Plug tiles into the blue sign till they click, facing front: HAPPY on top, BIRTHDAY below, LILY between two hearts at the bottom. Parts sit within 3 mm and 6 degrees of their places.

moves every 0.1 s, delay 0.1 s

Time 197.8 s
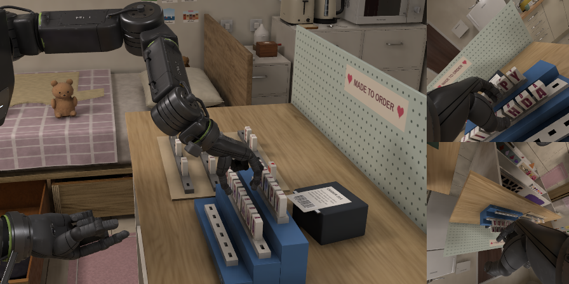C522 R468603408596475513509571570029t512511604i512568605m505537562r491534556l482533550e365556364 L513625488515599503405515474037t512485604i520436605m505435605r492466555l482467550e462560547

L476502569501501501500m500501500e486472554
L476502568e483484558
L476502568500501500500
L476502568
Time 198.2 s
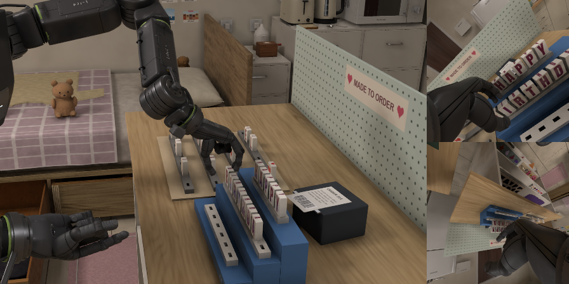C522 R468603408596475513509571570029t512511604i512568605m505537562r491534556l482533550e365556364 L505625511515599503404515475036t512485604i520436605m506436606r492466555l482467550e458549565

L475502568501501500500
L476501567501501500500
L476502566501502500500
L476502566e446524565
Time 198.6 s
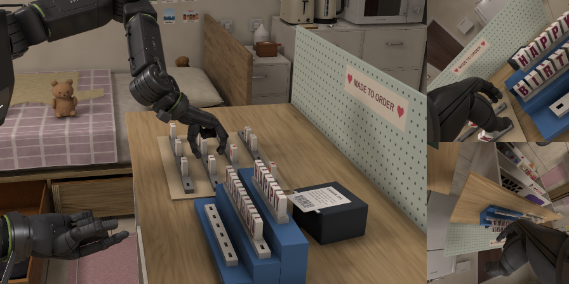C522 R468603408596475513509571570029t512511604i512568605m505537562r491534556l482533550e365556364 L498626533516599503404516477036t512485604i520436605m506436606r492466555l482467550e447549587

L476503566500501499500e437535563
L476502567500501499500e427540559
L477502567501501499500e424533548
L477501568501501499500e421526538
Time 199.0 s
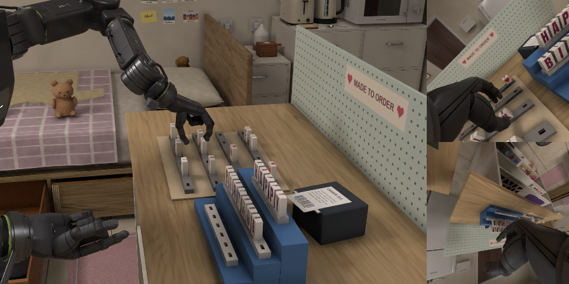C522 R468603409596475513509571570029t512511604i512568605m505537562r491534556l482533550e365556364 L490627556517599503404517479036t512485604i520436605m506436606r492466555l482467550e426559609

L477504566501501499500
L477506565501501499500
L479512560501501499500
L482519553501501499500
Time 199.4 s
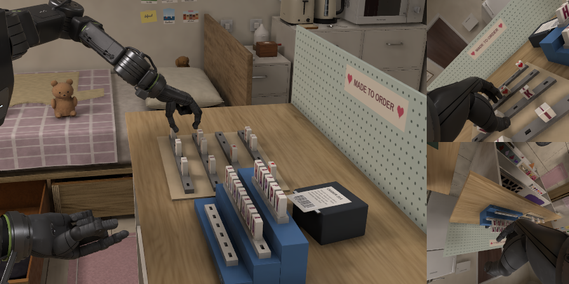C522 R468603409596475513509571570029t512511604i512568605m505537562r491534556l482533550e365556364 L482628578518598503403518481036t512485604i520436605m506436606r492466555l482467550e400568620

L486525539500501499500
L490528525500501499500
L494523513e499498500
hold
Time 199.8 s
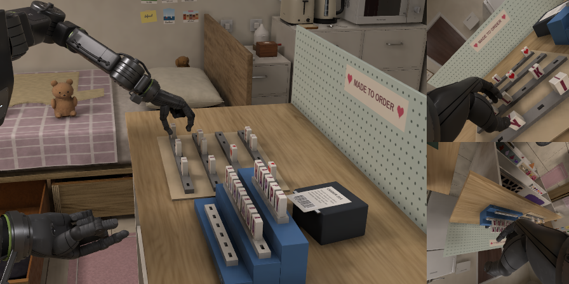C522 R468603409596475513509571570029t512511604i512568605m505537562r491534556l482533550e365556364 L478637591519598503403519482036t512485604i520436605m506436606r492466555l482467550e386571621

hold
L499501500
hold
hold
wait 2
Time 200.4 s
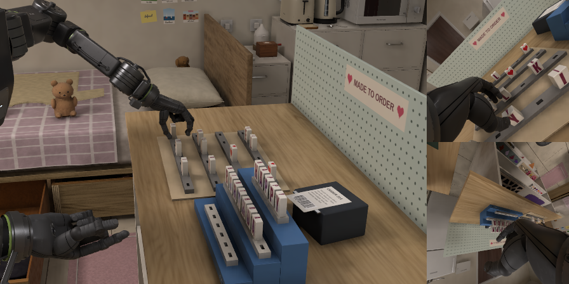C522 R468603409596475513509571570029t512511604i512568605m505537562r491534556l482533550e365556364 L477639592519598503403519482036t512485604i520436605m506436606r492466555l482467550e387570621

L500499499
hold
hold
L499499499
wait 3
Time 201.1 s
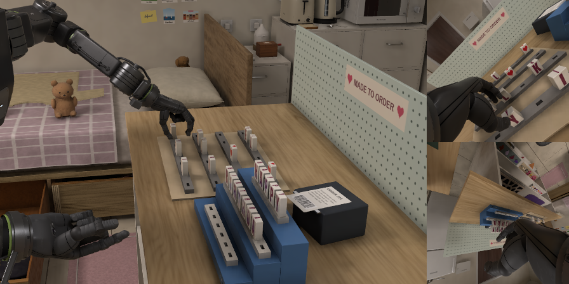C522 R468603409596475513509571570029t512511604i512568605m505537562r491534556l482533550e365556364 L478639591519598503403519482036t512485604i520436605m506436606r492466555l482467550e387570621

L499506500t500495500i500506500m500506500
L499512501
L499517501i500506500m500506500
L498517501t500496500i500506500m500506500e512497500
L498513500t500496500i500506500m500506500
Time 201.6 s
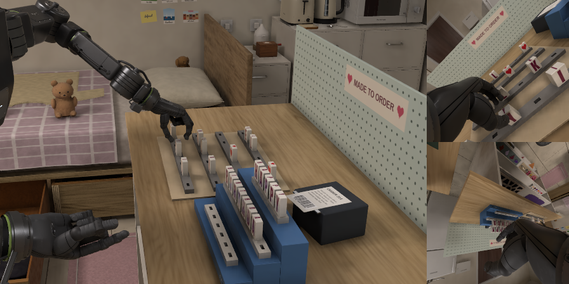C522 R468603409596475513509571570029t512511604i512568605m505537562r491534556l482533550e365556364 L478642591519598503403519482026t512481604i520442605m506442606r492466555l482467550e389570621

L499509500t500496500i500506500m500506500
L499505500t500496500i500506500m500506500
Lt500496500i500506500m500506500
Lt500495500i500506500m500506500
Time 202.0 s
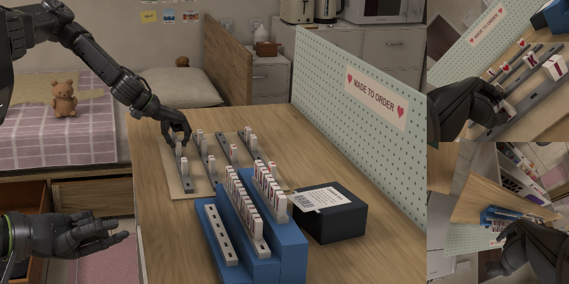C522 R468603409596475513509571570029t512511604i512568605m505537562r491534556l482533550e365556364 L478646592519598503404519482015t512476605i520448606m506449606r492466555l482467550e392569621

Lt501500500i499507500
Lt500495499i499503499m499503499
Lt501490497i498504498m499504497r500500498l500500498
Lt501485495i499504497m499505496l501500498
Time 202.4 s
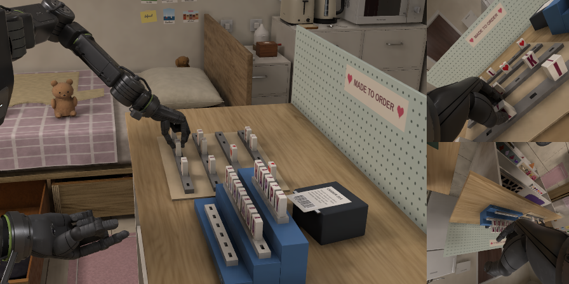C522 R468603409596475513509571570029t512511604i512568605m505537562r491534556l482533550e365556364 L478646591519598503403519482011t513477605i520453607m506453606r492466555l482467550e392569621

Lr500500497
L499494500t501486496i499507497m500506497l501499498
L499484500r500500498
L500473498m500507498r500500498l500500498
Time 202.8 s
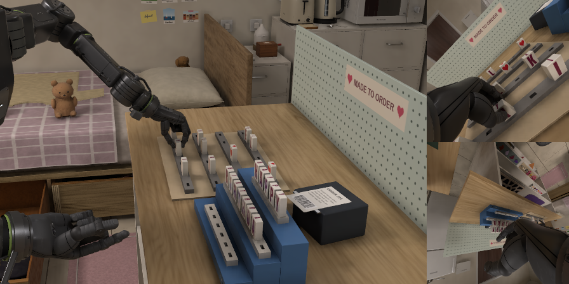C522 R468603409596475513509571570029t512511604i512568605m505537562r491534556l482533550e365556364 L477646592519598503403519482009t512474604i520452605m505452605r492466553l482467548e392569621

L501462494
L503460484r500500498l500500498
L507464471
L511474457500500501500m499507497r500500498l500499498
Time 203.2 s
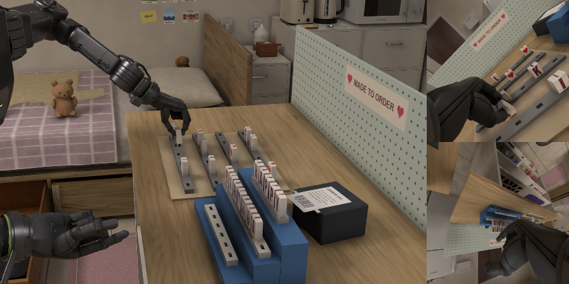C522 R468603409596475513509571570029t512511604i512568605m505537562r491534556l482533550e365556364 L478635589519598503404519482009t512474604i520452605m506452606r492466551l482467546e388568621

L515485444
L517492436
L518495432500500501500r500499499l500499499
L518496431
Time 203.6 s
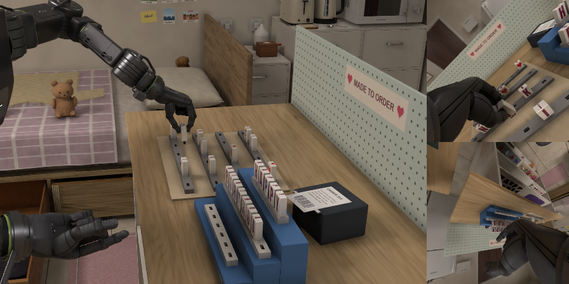C522 R468603409596475513509571570029t512511604i512568605m505537562r491534556l482533550e365556364 L483629572518598503403518482009t512474604i520452605m505452606r492466549l482466544e402567619

L518496430
L518497430
L518497430499500501500r500499499l500500499e567500451
L517497430e564490446
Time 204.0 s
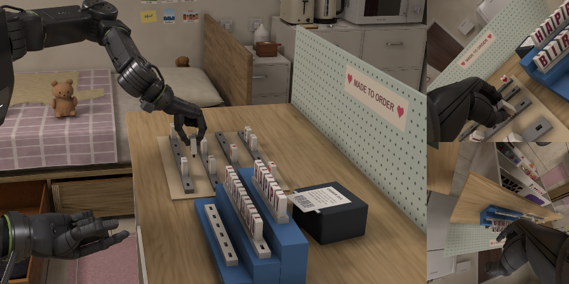C522 R468603409596475513509571570029t512511604i512568605m505537562r491534556l482533550e365556364 L490628549517598504403517482009t512474604i520452605m505452606r492465548l482465543e427568609

L517496430e559480437
L517495431e553472430
L518495431500500501500e545468426
L518495432e536471425
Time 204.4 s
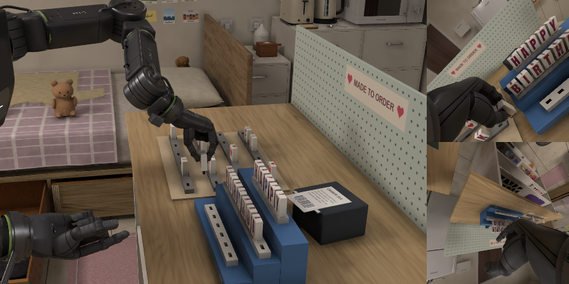C522 R468603409596475513509571570029t512511604i512568605m505537562r491534556l482533550e365556364 L497627525516599503403516482009t512474604i520452605m505452606r492465547l482465543e448562589

L518495432e528484427
L518496432e521496431
L518496431499500500500e516506432
L517496431e510508434
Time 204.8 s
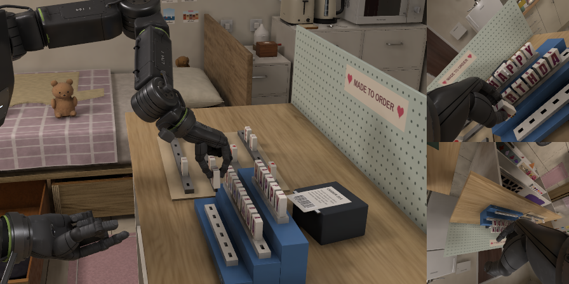C522 R468603408596475513509571570029t512511604i512568605m505537562r491534556l482533550e365556364 L503626501515599504403515481009t512474604i520452605m505452606r492465547l482465543e459555564

L517496431499500501500e505510434
L518497433e500512434
L519496434e496518433
L521499441499500500500e492526439
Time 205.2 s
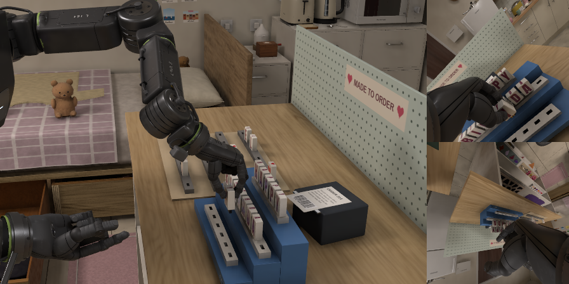C522 R468603408596475513509571570029t512511604i512568605m505537562r491534556l482533550e364556364 L510625477513599503403514481009t512474604i520452605m505452606r492465547l482465543e462558541

Re501502500 L525502452e488534445
L526506468e488535456
L525508485e489531471
L518508497e493522483
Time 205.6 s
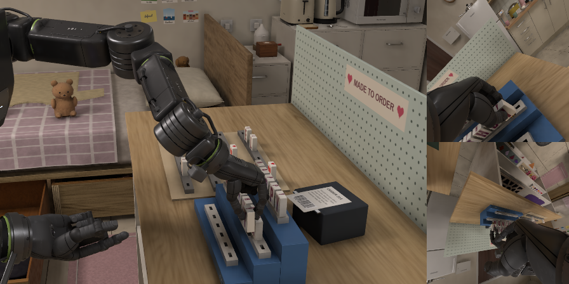C522 R468603408596475513509571570029t512511604i512568605m505537562r491534556l482533550e364556364 L518625459512599503403513480009t512474604i520452605m505452606r492465547l482465543e459568521

L511505503
hold
hold
hold
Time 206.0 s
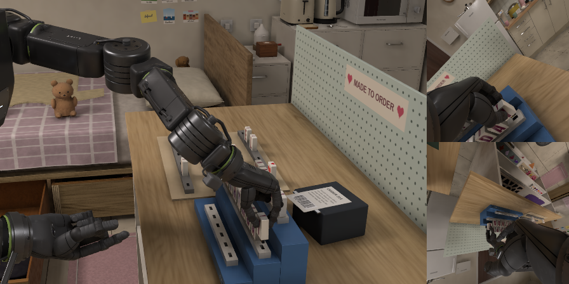C522 R468603408596475513509571570029t512511604i512568605m505537562r491534556l482533550e364556364 L523627457513599503403513481009t512474604i520452605m505452606r492465547l482465543e457573517

hold
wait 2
L498499503
hold
hold
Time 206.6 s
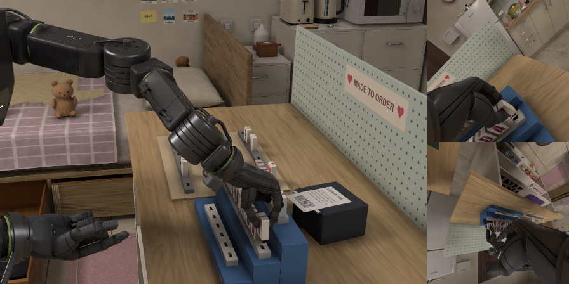C522 R468603408596475513509571570029t512511604i512568605m505537562r491534556l482533550e364556364 L524627458513599503403513481009t512474604i520452605m505452606r492465547l482465543e457573518

hold
L500503501503499501500
L500506500505499502500
L499507500
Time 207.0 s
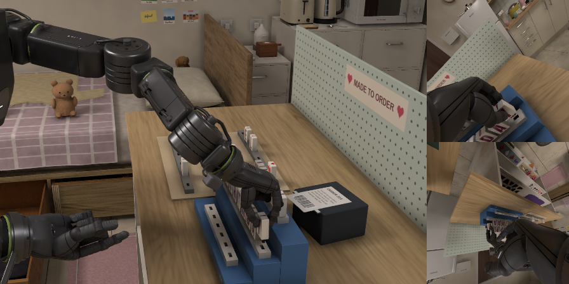C522 R468603408596475513509571570029t512511604i512568605m505537562r491534556l482533550e364556364 L524627458513599504403513480009t512474604i520452605m505452606r492465547l482465543e457573517

L499506500502500501500
L499505502
L499504502
L499504502e498508496
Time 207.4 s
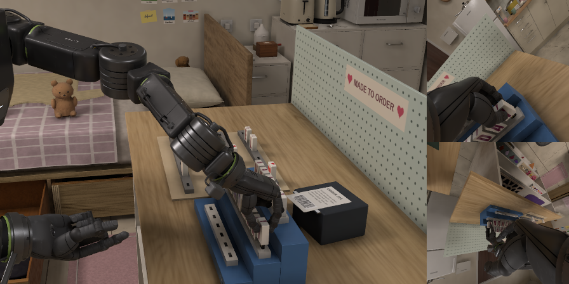C522 R468603408596475513509571570029t512511604i512568605m505537562r491534556l482533550e364556364 L524630458511599507403512480009t512474604i520452605m505452606r492465547l482465543e455575514

L499504501e497509497
Le497509498
hold
Lt500487496i499506498m500508496r499499499
